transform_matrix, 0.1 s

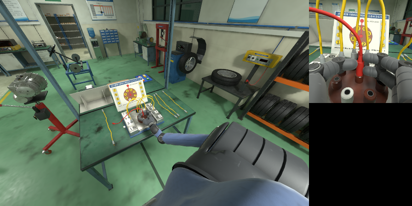R 797 -466 946, 99 -17 -4, -17 -99 1, 10, tips 0 -18 157, 15 14 159, -15 16 159. Base. Head -40 39. Camera 120 -64 1733, 59 -49 -64, -64 -77 0
matrix: 0.045 -0.166 0.985 0.797 -0.002 -0.986 -0.166 -0.466 0.999 0.005 -0.045 0.946; gripper: 0.010; thumb: 0.000 -0.018 0.157; index: 0.015 0.014 0.159; middle: -0.015 0.016 0.159
base: 0.000 0.000 0.000
head: -0.698 0.689

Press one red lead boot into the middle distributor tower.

matrix: 0.048 -0.166 0.985 0.796 -0.004 -0.986 -0.166 -0.467 0.999 0.004 -0.048 0.946; gripper: 0.027; thumb: 0.000 -0.025 0.158; index: 0.015 0.024 0.160; middle: -0.015 0.025 0.160
head: -0.696 0.690
